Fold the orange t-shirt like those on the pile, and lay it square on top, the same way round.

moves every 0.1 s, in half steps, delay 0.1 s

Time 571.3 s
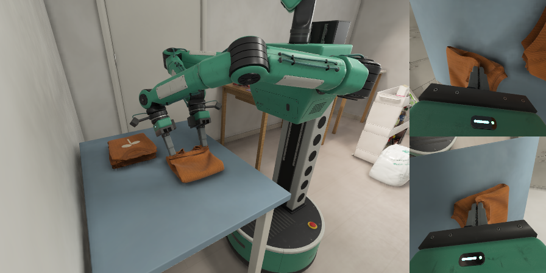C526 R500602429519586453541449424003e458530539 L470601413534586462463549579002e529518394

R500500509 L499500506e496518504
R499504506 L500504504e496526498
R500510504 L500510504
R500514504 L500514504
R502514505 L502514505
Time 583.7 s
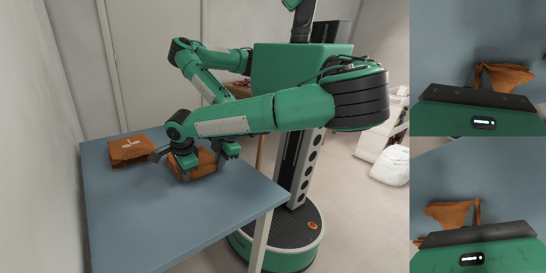C526 R512611406480597512545520413012e477518471 L482610391497597523452479585013e564528341

R498504508 L498504508498500499495
L498504504500500500495
L499504502500500500495
hold
hold
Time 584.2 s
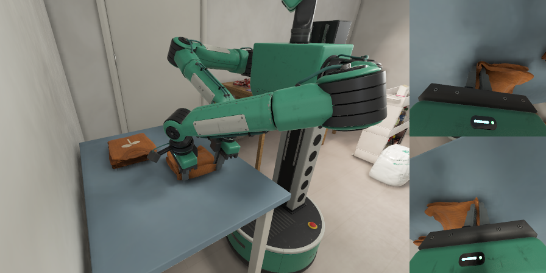C526 R511611406480597512545520413009e477518472 L481610391498597523452479585009e564528342

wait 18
R500492504 L501494503
R500480504 L501482503
R500470504501500498500 L498472504
R501462503 L498464504
R501458503500498500500 L501458503
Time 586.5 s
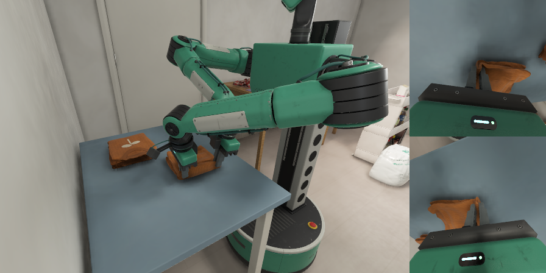C526 R511607407480597512545520413008e477516473 L481607392498597523452479585008e564526342

R500456504 L501456503
R499456506 L497456505
R496456507 L496456507498500499500
R495454511499500497500e494476521 L496454509496500498500
R495452511497498496500e494470526 L495452511495500497500
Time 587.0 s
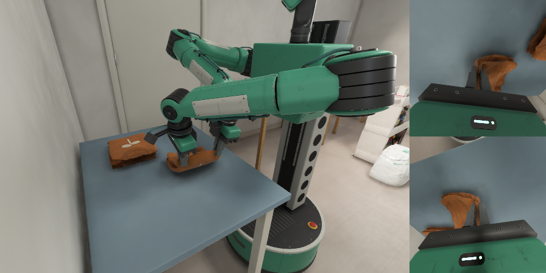C526 R511596407480597512546520414008e476510476 L480595392498597522452479585008e565521342

R494450513495500497500e491472531 L494450513495500497500
R493450514495500497500 L494450513495500497500
R492450516495498497500 L493452514495500497500
R490452515495498497500 L491452513496498496500
R491454518496500496500 L490452515496498496500
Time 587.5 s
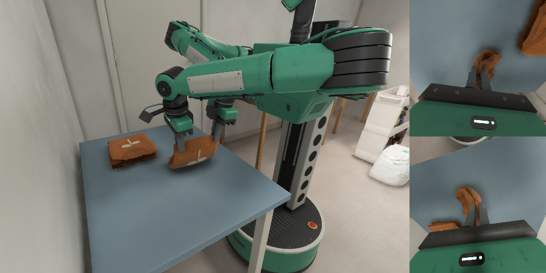C526 R509583410483598508548515413008e474503484 L479583395500598518452484586008e562513346

R490456520497500496500 L489454517495500497500
R487456521496498498500 L489456517495500497500
R486454520495498497500 L488454519495498497500
R485456521495498497500 L486456520495498497500
R484458523495498497500e490486542 L486458520493500496500
